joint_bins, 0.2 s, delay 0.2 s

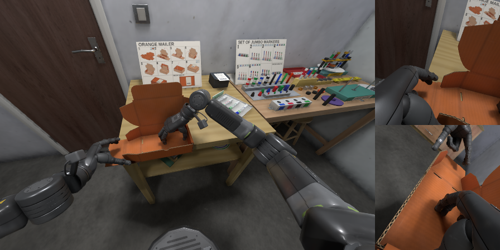R joints 69 27 -53 90 86 -81 -40, 507 -48 817, 1 0 -100, -1 100 0, 73, tips 16 2 124, 23 90 125, 6 89 125, -10 41 67, -22 39 60. L joints 69 70 -82 139 9 -55 136, 462 160 850, 39 -66 -64, -89 -46 -6, 96, tips 15 12 123, 24 -106 124, 6 -107 125, -10 -40 67, -21 -39 60. Torso joints 184. Base. Head -12 36. Camera 154 -18 1269, 68 -17 -71, -21 -98 3

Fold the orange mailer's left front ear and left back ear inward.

128 128 128 128 128 128 128 191 128 128 128 129 129 128 128 129 128 128 128 128 128 128 128 131 123 129 120 136 131 122 255 128 128 128 128 128 128 128 128 128 128 128 128 128 128 128 128 128 128 128 128 128
